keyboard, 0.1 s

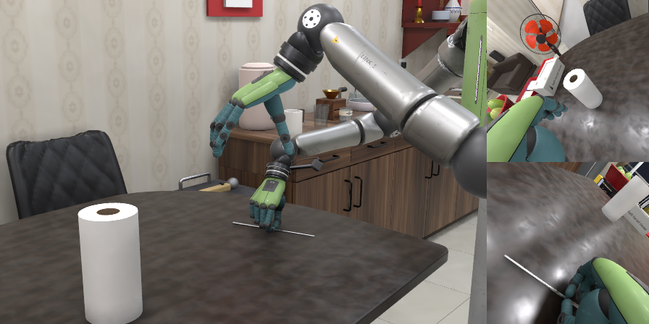R 73 526 1428, -1 100 0, -44 0 -90, 0, tips 18 35 107, 19 54 108, 6 43 74, -10 40 66, -21 39 59. L 17 202 956, 0 100 0, 100 0 0, 96, tips 15 12 123, 21 -106 124, 4 -106 125, -13 -107 122, -28 -104 102. Camera 522, 0 23 97, 100 0 0

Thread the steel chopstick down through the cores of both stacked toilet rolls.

R> r1 s3 q1 index 0 -1 0
